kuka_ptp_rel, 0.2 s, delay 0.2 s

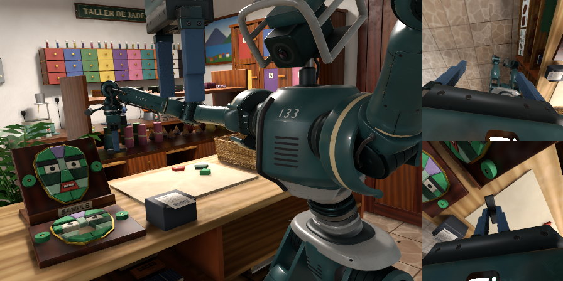R joints 86 75 -63 68 -100 111 -3, 422 -588 201, 0 0 -100, -10 -99 0, 16. L joints -27 141 58 82 134 -108 37, 408 252 423, 0 0 -100, 0 -100 0, 110. Torso joints 379. Base. Camera 522 657 438, -35 -92 -19, -93 36 -5

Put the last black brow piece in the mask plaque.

R: PTP_REL {A1 0.52, A2 -6.34, A3 -0.39, A4 -1.89, A5 -1.05, A6 0.04, A7 2.01}
R: GRIP(0.2)
L: PTP_REL {A1 -0.05, A2 0.03, A3 -0.01, A4 -0.05, A5 -0.01, A6 0.01, A7 -0.03}
